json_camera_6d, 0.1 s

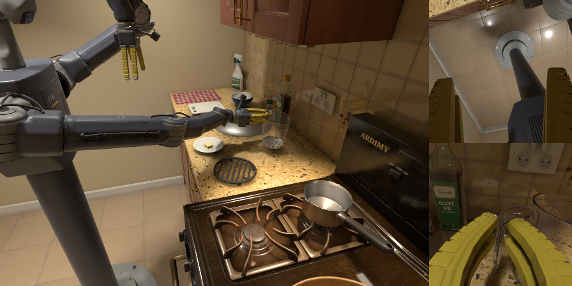R 256 -130 1181, 98 -4 18, 18 50 -85, 8. L -292 -253 913, 2 86 50, 8 50 -86, 110. Camera 623, -2 -86 -50
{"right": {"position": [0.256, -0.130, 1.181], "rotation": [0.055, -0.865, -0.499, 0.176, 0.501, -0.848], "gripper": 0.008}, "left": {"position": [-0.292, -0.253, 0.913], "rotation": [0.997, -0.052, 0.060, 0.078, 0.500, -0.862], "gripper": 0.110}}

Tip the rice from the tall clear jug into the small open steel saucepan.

{"right": {"position": [0.252, -0.138, 1.173], "rotation": [0.048, -0.882, -0.470, 0.175, 0.470, -0.865], "gripper": 0.001}, "left": {"position": [-0.292, -0.253, 0.913], "rotation": [0.997, -0.053, 0.060, 0.078, 0.500, -0.862], "gripper": 0.110}}
